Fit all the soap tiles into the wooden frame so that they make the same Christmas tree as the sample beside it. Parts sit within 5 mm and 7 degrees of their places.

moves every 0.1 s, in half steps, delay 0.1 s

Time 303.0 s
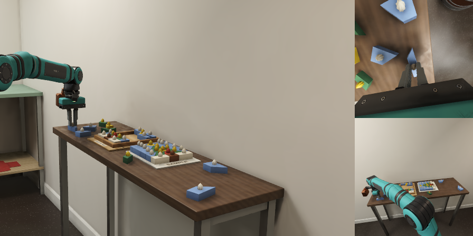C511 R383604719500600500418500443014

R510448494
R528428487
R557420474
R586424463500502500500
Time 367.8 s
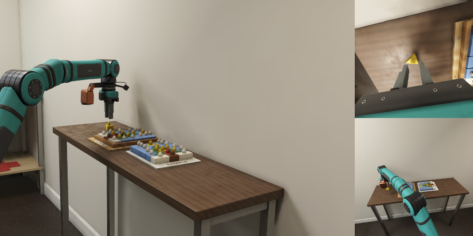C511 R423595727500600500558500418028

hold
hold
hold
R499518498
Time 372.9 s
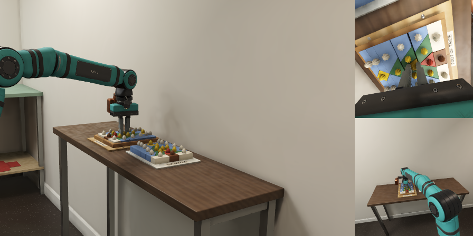C511 R448601670500600500411500454024

hold
hold
R499486498
R499466498
R497438495
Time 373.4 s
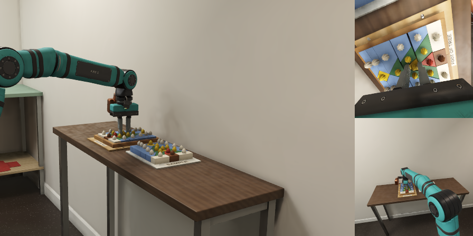C511 R448601670500600500411500455021

R494410490
R485390479500500500540
R473376468500500500540
R466378458500500500540
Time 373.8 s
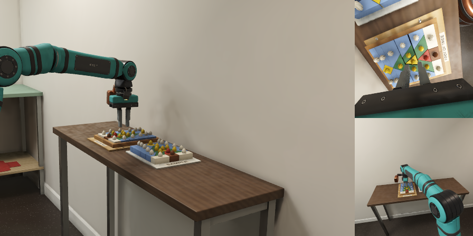C511 R447588669500600500411500455039

R460394454501500498520
R467424460
R478456473
hold
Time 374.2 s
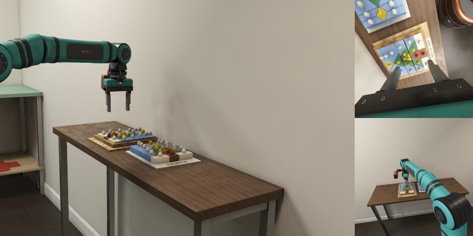C511 R442573663501600500411501455070

R496492493
hold
hold
hold
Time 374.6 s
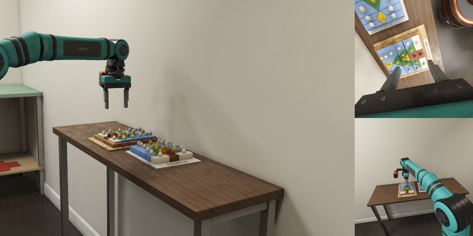C511 R441572662501600500411501455070

hold
hold
hold
hold
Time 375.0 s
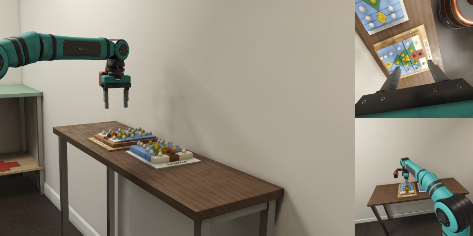C511 R441572662501600500411500455070

hold
hold
hold
hold
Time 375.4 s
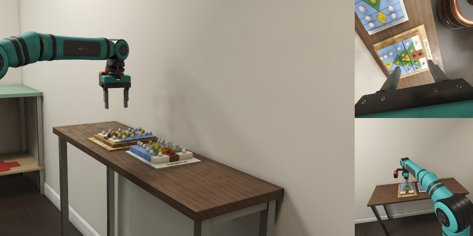C511 R441572662501600500411500455070

done
